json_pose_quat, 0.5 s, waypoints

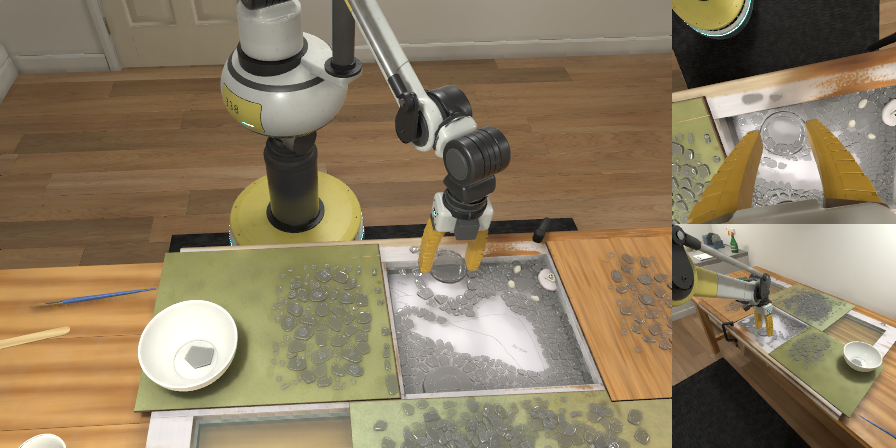R 257 687 45, 0 0 -100, -71 71 0, 65. Camera 826 926 817, -49 -44 -75, -67 75 0
{"arm": {"position": [0.257, 0.687, 0.045], "rotation": [0.001, -0.383, 0.924, -0.002], "gripper": 0.065}}

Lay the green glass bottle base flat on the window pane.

{"arm": {"position": [0.255, 0.688, 0.035], "rotation": [0.001, -0.383, 0.924, 0.001], "gripper": 0.060}}
